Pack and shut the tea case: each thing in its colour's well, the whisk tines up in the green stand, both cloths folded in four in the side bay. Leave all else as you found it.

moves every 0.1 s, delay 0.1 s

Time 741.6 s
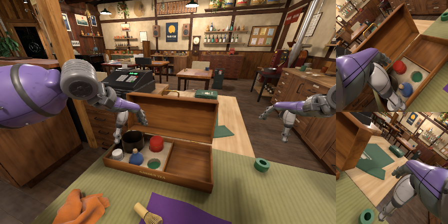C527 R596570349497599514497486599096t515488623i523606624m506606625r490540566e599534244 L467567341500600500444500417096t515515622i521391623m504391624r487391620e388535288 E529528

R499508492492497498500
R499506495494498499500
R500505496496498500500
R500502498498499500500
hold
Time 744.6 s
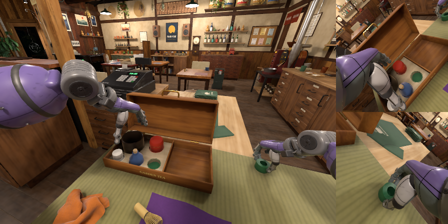C527 R597610344500600500492500600046t515513624i523574626m506574626r490540566e596552246 L467567341500600500444500417096t515515622i521391623m504391624r487391620e388536288 E529528

Rt501516498i500493498m500496498r500500497
Rt501516498i499493499m500494498
R500498500t501516498i499492499m500493498r500500497
R500487500500499500500r500500497
R499475501500498500500
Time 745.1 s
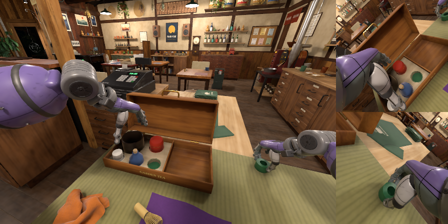C527 R597609343500600500491500600042t515516624i524573626m506574625r490541563e596552246 L467567341500600500444500417096t515515622i521391623m504391624r487391620e388536288 E529528

R492464501500495500500r500500497
R483461500500492500500
R468471500500491500500r500501497
R455483500500490500500
R448493500500490500500e496494506
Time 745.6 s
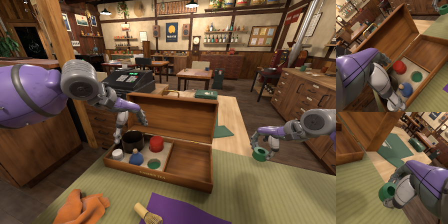C527 R586593344500600500479500598042t515516624i524573626m506574625r490541558e597545246 L467567341500600500444500417096t515515622i521391623m504391624r487391620e388536288 E529528

R448497500500491500500r500501498e494495508
R445498500500491500500e491497511
R447498501500492500500e488499514
R448499500499492501500e487499513
R448499500500492501500e485499515
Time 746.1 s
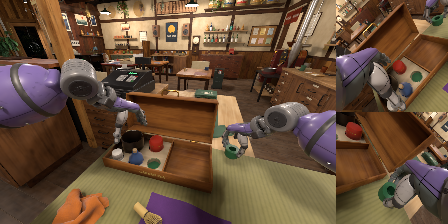C527 R558591344501600500463500593042t515516624i524573626m506574625r490542556e593543251 L467567341500600500444500417096t515515622i521391623m504391624r487391620e388535288 E529528

R448498500500492500500e482499517
R446498500500491500500e480499517
R446498500500491501500e478499518
R446498500500492501500
R448499500500492500500
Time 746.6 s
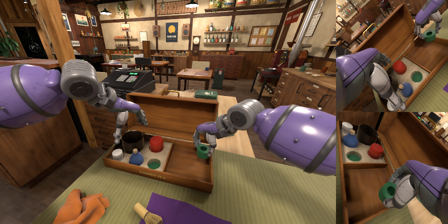C527 R529590344500600500449500586042t515516624i524573626m506574625r490542556e583543260 L467567341500600500444500417096t515515622i521391623m504391624r487391620e388535288 E529528

R448498501500492500500
R446498500500492500500
R447499500500492500500e467497516
R447501500501491500500e465498515
R450504500501491500500e464502513
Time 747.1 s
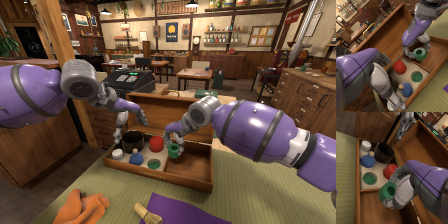C527 R501589344500600500437500578042t515516624i524573626m506574625r490542556e567542269 L467567341500600500444500417096t515515622i521391623m504391624r487391620e388536288 E529528

R457510500500492501500e467508510
R469515500500495501500e475510506
R482519500e485510503
R492519500
R498513500
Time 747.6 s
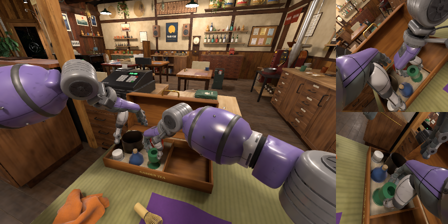C527 R484596344500600500430500571042t515516624i524573626m506574625r490542556e552546274 L467567341500600500444500417096t515515622i521391623m504391624r487391620e388535288 E529528

hold
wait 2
R500501500
R500504500
R500505499
R500505499
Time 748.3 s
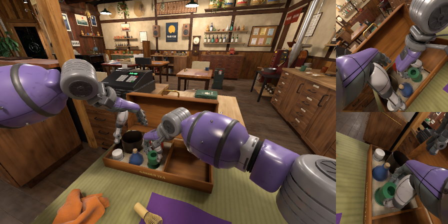C527 R483599344500600500430500571042t515516624i524573626m506574625r490542556e552548274 L467567341500600500444500417096t515515622i521391623m504391624r487391620e388535288 E529528

R500505499
R500506500
R500506500
R500505500
R500505500
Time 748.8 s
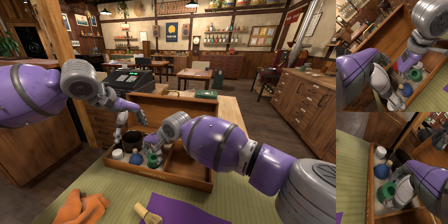C527 R483602344500600500430500571042t515516624i524573626m506574625r490542556e552550273 L467567341500600500444500417096t515515622i521391623m504391624r487391620e388535288 E529528

R500506500
R500506500
R500506500
R500506500
R500505500
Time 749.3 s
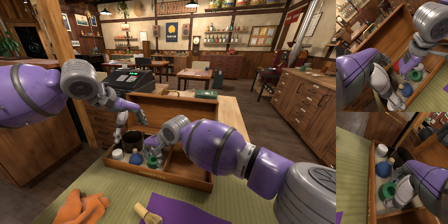C527 R483605344500600500430500571042t515516624i524573626m506574625r490542556e551551273 L467567341500600500444500417096t515515622i521391623m504391624r487391620e388535288 E529528

R500505500
R500506500
R499505500
hold
hold
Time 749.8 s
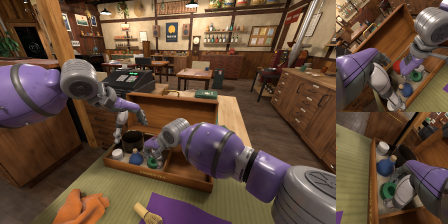C527 R483608344500600500430499571042t515516624i524572626m506574625r490542556e551553273 L467567341500600500444500417096t515515622i521391623m504391624r487391620e388535289 E529528

R500500500
hold
hold
hold
R500500500
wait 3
Rt501511499i499494499m500495499r500501500
Rt500503500i500498500m500499500r500501500
Rt500499500i500501500m500501500r500499500
Rt500499500i500501500m500501500r500499500
Rt500498500i500502500m500502500
Rt500498500i500503500m500503500
Rt500495500i500508500m500506500r500500502
Rt500497500i500508500m500506500r500499505
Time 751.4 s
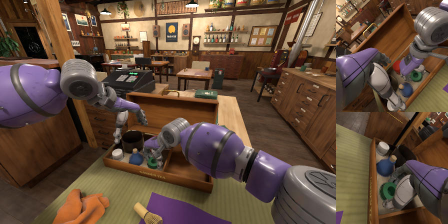C527 R483607344500600500430500571048t515513625i524575626m506577625r490542556e551553273 L467567341500600500444500417096t515515622i521391623m504391624r487391620e388535288 E529528

Rt500499500r500499505
Rr500499506
R500498500r500499505
R500488500500501500500r500499504
R502477498500502499500
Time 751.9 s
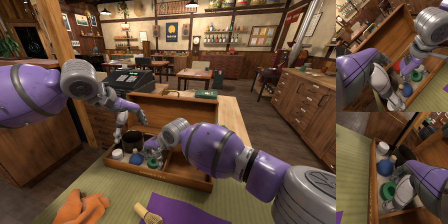C527 R483607344500600500430500571057t515510624i524583626m506582625r490541563e551553273 L467567341500600500444500417096t515515622i521391623m504391624r487391620e388535288 E529528

R512470493500504499500r500500501
R524469488500507500500
R536476482500507500500e542485489
R543485478500507500500e548486483
R545490476499507500500
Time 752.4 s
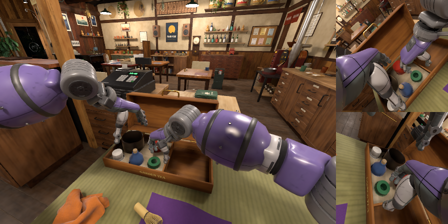C527 R492594339500600501436500577057t515510624i524583626m506583625r490540566e563545271 L467567341500600500444500417096t515515622i521391623m504391624r487391620e388535288 E529528

R545490476499507500500
R545490477499506500500
R546491476499506500500
R545491477499506500500e537493469
R546491476499507500500e534491467
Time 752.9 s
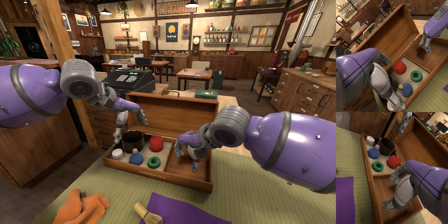C527 R516588327500600501446499584057t515510624i524583626m506583625r490540566e587541257 L467567341500600500444500417096t515515622i521391623m504391624r487391620e388535288 E529528

R545491477499507500500e531493465
R545490477500506500500e529495463
R545491477500506500500e527495461
R544490477499506500500
R544490477499507500500
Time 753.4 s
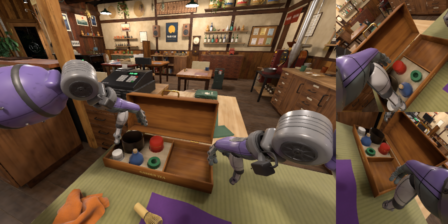C527 R541583314500600501457499590057t515510624i524583626m506583625r490540566e604538237 L467567341500600500444500417096t515515622i521391623m504391624r487391620e388536288 E529528

R545491476499507500500
R546490476499507499500
R544490477499506499500
R545490477500506500500e510496457
R545491477500507500500e507495458
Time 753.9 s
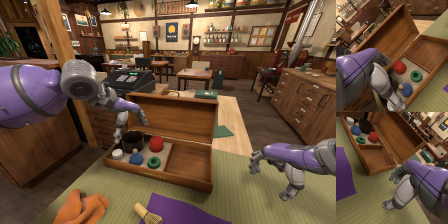C527 R565578301500600500469500595057t515510624i524583626m506583625r490540566e613537215 L467567341500600500444500417096t515515622i521391623m504391624r487391620e388536288 E529528

R544491477499507500500e504496462
R541490479499506500500
R534493483500505500500
R525495487500503500500
R512497493
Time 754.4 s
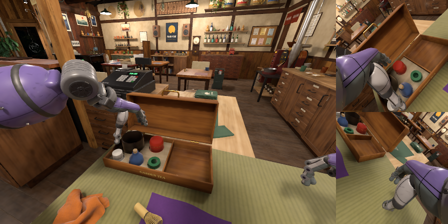C527 R587573289500600500480499598057t515510624i524583626m506583625r490540566e615536195 L467567341500600500444500417096t515515622i521391623m504391624r487391620e388536288 E529528

hold
R500500501
R500500501500501499500
hold
R500501500500500500500
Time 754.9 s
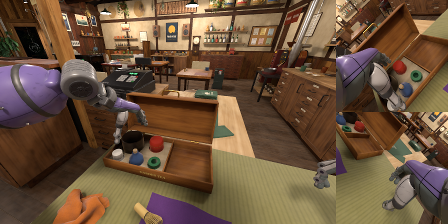C527 R590572288500600500481500598057t515510624i524583626m506583625r490540566e615536193 L467567341500600500444500417096t515515622i521391623m504391624r487391620e388535288 E529528

hold
R500500500
B499500501
B491499505
B477498513
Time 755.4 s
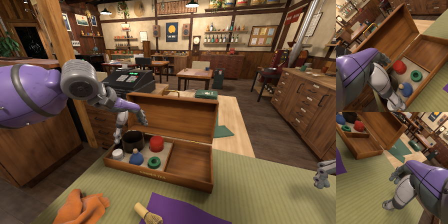C527 R590572288500600500481500598057t515510624i524583626m506583625r490540566e615536193 L467567341500600500444500417096t515515622i521391623m504391624r487391620e388535288 E529528

B462497521
B450496528
B443495532
B441494534
B444495532
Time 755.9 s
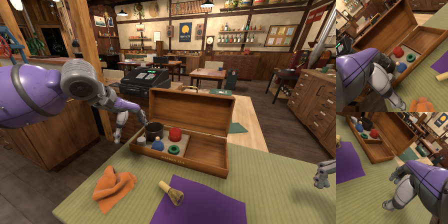C527 R590572288500600500481500598057t515510624i524583626m506583625r490540566e615536193 L467567341500600500444500417096t515515622i521391623m504391624r487391620e388536288 E529528

B452496528
B464497521
B478498513
hold
hold
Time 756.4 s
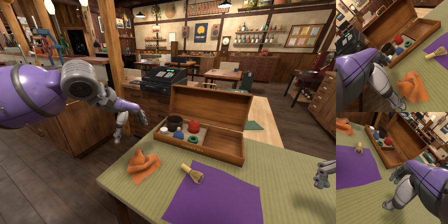C527 R590572288500600501481499598057t515510624i524583626m506583625r490540566e615536194 L468567341500600500444500417096t515515622i521391623m504391624r487391620e388536290 E529528

hold
hold
hold
hold
hold
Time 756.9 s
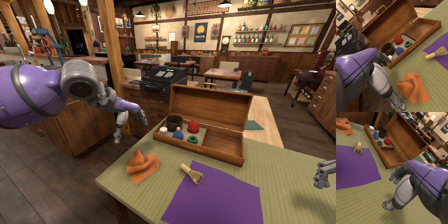C527 R590572288500600500481500598057t515510624i524583626m506583625r490540566e615536193 L467567341500600500444500417096t515515622i521391623m504391624r487391620e388536289 E529528

hold
hold
Lt500499501i501501501r500513502
Lt500498501i502502501m502501501r500543495
Lt500497501i502503501m502502501r502564468
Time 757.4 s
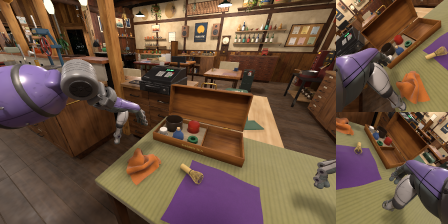C527 R590572288500600500481500598057t515510624i524583626m506583625r490540566e615536193 L467567341500600500444500417096t515515622i522391623m504391624r487399622e388536288 E529528

Lm502502501r503550450
Lr502523458
Lr501504477
Lr500501491
Lr500500495
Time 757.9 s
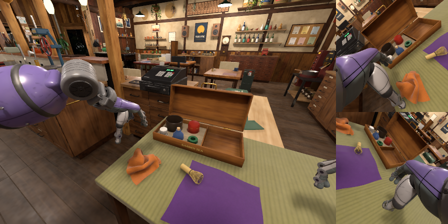C527 R590572288500600500481500598057t515510624i524583626m506583625r490540566e615536193 L467567341500600500444500417096t515512623i524394624m506393625r490460569e388536288 E529528

Lt500496501i500503501m500501500
L504502499501500501500t500488501i500511501m500507500
L509504498503501503500t500483501i500516501m500512500
L517508498506502507500t500485500i500513500m500512500
L525511497508503510500t500487500i500512500m500512500
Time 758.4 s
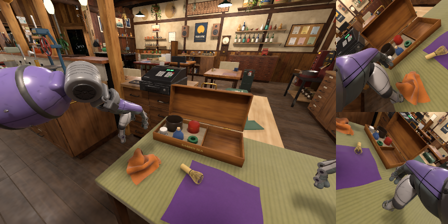C527 R590572288500600500481500598057t515510624i524583626m506583625r490540566e615536193 L470568341497600503444501417078t515498624i523408625m506403625r490459566e389535290 E529528

L531514495510504511500t500488500i500513500m500512500
L534515495510504512500t500494500i500506500m500512500
L534516495511504513500t500496500i500505500m500511500
L535516495511504513500t500497500m500505500e545495535
L534516495511504512500t500499500i500501500m501500500
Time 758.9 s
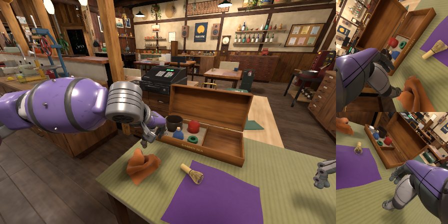C527 R590572288500600500481500598057t515510624i524583626m506583625r490540566e615535193 L486576339476594522438502422050t515486624i523421625m506421625r490459566e404533306 E529528

L534515495511504512500t500490499i500506500m500504499r500500498
L534517494511504513500t500499500i500501500m500502500r500501500
L534517495511505513500t500493500i500504500m500505500r500500499
L534517495511505513500t500504501i500498500m500499501r500500501
L533517495511504513500m500499500
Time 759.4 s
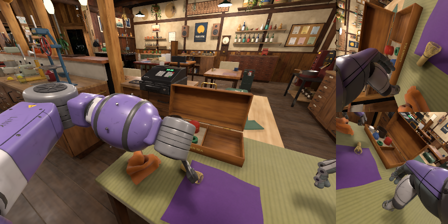C527 R590572288500600500481500598057t515510624i524583626m506583625r490540566e615535193 L503584337458580543431502428040t515479624i523425625m506424625r490460565e432534320 E529528

L533518495511504513500e559507505
L531519495511505512500e553505501
L526523496509504510500
L519528497506502507500
L512527499504501504500
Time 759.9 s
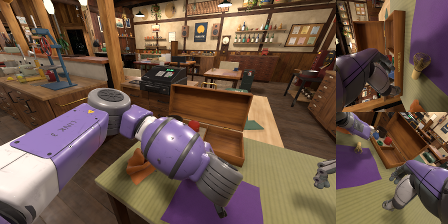C527 R590572288500600500481500598057t515510624i524583626m506583625r490540566e615536193 L519594335446560559426500433046t515484625i523423625m506423625r490460566e461538322 E529528

L505523499
L501514499500501500500
L500506500
hold
hold
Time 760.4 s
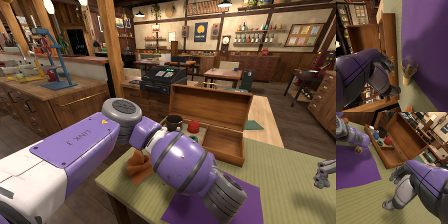C527 R590572288500600500481500598057t515510624i524583626m506583625r490540566e615536193 L521603335445557561425500433046t515484625i523423625m506423625r490460566e467545321 E529528

L500511500t500498500i500501500m500501500
L500522500t500494500i500505500m500505500
L500525500e503512498
L500521500t500495500i500505500m500505500e504508498
L500512500t500495500i500504500m500505500
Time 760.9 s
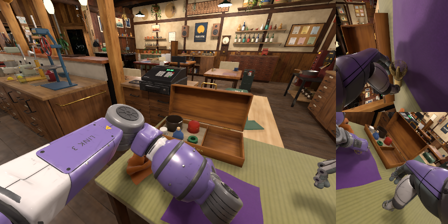C527 R590572288500600500481500598057t515510624i524583626m506583625r490540566e615536193 L521611335445557561425500433036t515478625i523427625m506427625r490460566e468549320 E529528

Li500504500m500505500
Lt500495500i500504500m500505500
Lt500495500i500504500m500505500
L500500500t500495500i500505500m500505500
Lt500495500i500505500m500505500
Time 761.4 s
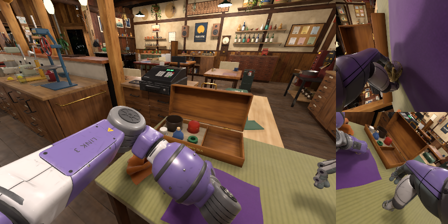C527 R590572288500600500481500598057t515510624i524583626m506583625r490540566e615536193 L521613335445557561425500433022t515472625i523434625m506435625r490460566e469550319 E529528

Lt500495500i500505500m500505500
Lt500498499i500501500m500501500
Lt500493498i500502499m500501499r500500499
Lt501489497i499503499m500503498r500500497
L500499500t501488496i499505498m500505497
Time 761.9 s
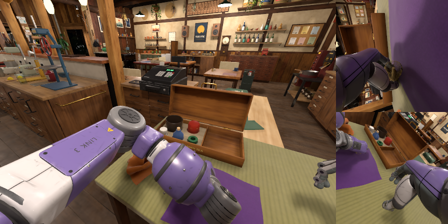C527 R590572288500600500481500598057t515510624i524583626m506583625r490540566e615536193 L521613335445557561425500433018t515469625i524436625m506437625r490460565e469550320 E529528

L500490500499500498500r500500497
L500480500497499496500t501489497i499507498m500506498r500500497
L499473501493498492500
L499471501490497488500r500499497
L499470503489496486500e474483504
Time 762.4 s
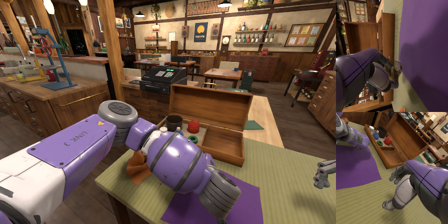C527 R590572288500600500481500598057t515510624i524583626m506583625r490540566e615536193 L521604335450566556427501432016t516469624i523437625m507438625r490460561e464546321 E529528

L499471504489496486500r500499497
L499472507489496486500
L500476511489496486500
L501480515489497486500i499506499m499505498r500499498
L501485518489497486500
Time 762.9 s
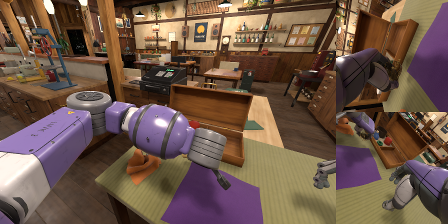C527 R590573288500600500481500598057t515510624i524583626m506583625r490540566e615536193 L522591338466587537433505426016t516469624i523437625m507438625r490458557e450540322 E529528

L501488521489496486500
L501490523489496486500e479498497
L502492526490497485500e481499497
L502494528490497485500
L502496529489496486500
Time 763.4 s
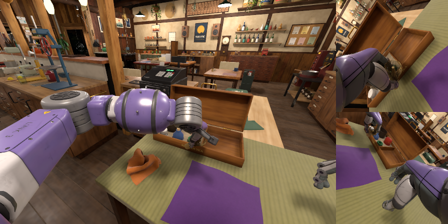C527 R590573288500600500481500598057t515510624i524583626m506583625r490540566e615535193 L523586349489598516439507421016t516468624i523436626m506438625r490457556e438538321 E529528

L503495530489496486500
L503497530489497486500
L503497531489497485500
L502497529490496485500
L502497529490496486500
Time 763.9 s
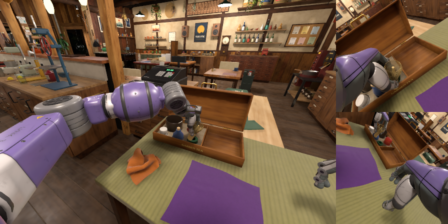C527 R590572288500600500481500598057t515510624i524583626m506583625r490540566e615535193 L526584363512599497445504417016t516468624i523436626m506438625r490457556e434542320 E529528

L503498528490497486500e504505500
L503501526490497486500
L501507524491496488500
L501513521493497490500
L502517513496498494500
